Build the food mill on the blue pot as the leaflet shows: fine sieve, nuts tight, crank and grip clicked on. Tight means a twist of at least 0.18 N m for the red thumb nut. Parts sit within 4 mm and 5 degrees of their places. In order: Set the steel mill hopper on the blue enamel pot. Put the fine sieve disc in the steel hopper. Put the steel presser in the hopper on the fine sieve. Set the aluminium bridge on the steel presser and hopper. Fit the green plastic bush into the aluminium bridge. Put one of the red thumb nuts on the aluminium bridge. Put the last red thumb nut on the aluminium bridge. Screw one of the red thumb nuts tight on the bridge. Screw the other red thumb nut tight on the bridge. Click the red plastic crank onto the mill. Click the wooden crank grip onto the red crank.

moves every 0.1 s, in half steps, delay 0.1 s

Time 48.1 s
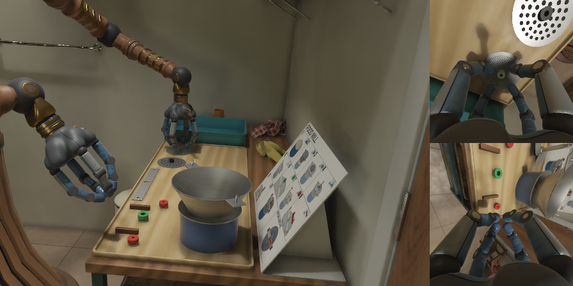C518 R439601451562578496554453430015t500483678i518500679m500518679r483501679e327544375 L470624623500600500467500406054t500537679i537500678m500463679r463500679e383519671

hold
L498512499t500495500i495500500m500506500r506500500
L498526499t500490500i490500500m500511500r511500500
L498522499t500489500i489500500m500512500r512500500
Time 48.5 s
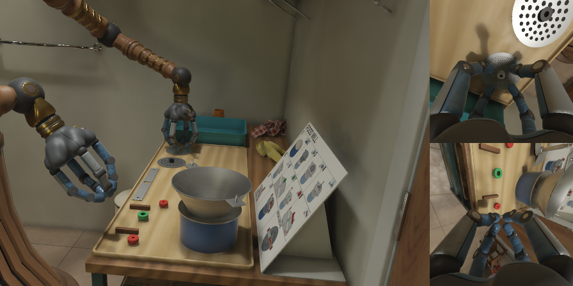C518 R439601451562578496554453430015t500483678i518500679m500518679r483501679e327544375 L470625623500600500467500406052t500536679i536500679m500464679r464500679e384519670

L498508499t500489500i488500500m500513499r513500499
L498500499t500488500i488500500m500512500r512500500
Lt500499500i498500499m500503499r503500499
Lt500495497i493500496m500508496r508500496
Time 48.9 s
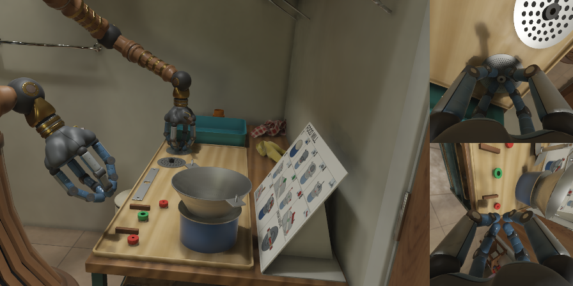C518 R439601451562578496554453430015t500483678i518500679m500518679r483501679e327544375 L470628623500600500467500406022t500521679i522500679m500479679r479500679e384520669

Lt500491495i487500493m500513493r513500493
Lt500492497i489500496m500511496r511500496
Lt500495499i493500498m500507498r508500498
Lt500494498i492500497m500509496r509500496
